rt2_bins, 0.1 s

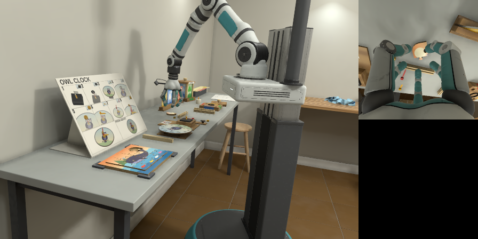R 409 -392 69, 2 -2 -100, -86 -51 -1, 59, tips 0 -37 146, 36 -12 147, 22 30 147, -22 30 147, -36 -11 147. Base. Camera 438 1345 388, -5 -97 -23, -100 3 6

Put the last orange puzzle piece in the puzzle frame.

0 128 126 121 130 129 106 160 128 128 128 128 128 128 128 128 128 128 128 128 128 128 128 128 128 128
